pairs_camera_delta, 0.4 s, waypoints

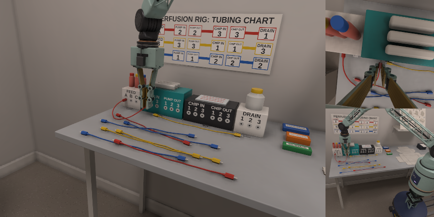R -73 -24 945, -5 95 31, 89 18 -41, 11. Base. Camera 343, 6 -95 -32

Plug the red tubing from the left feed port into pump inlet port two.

position x=+1 y=+2 z=+2 rotation rx=+0.5 ry=-0.1 rz=+0.4 grip=-11
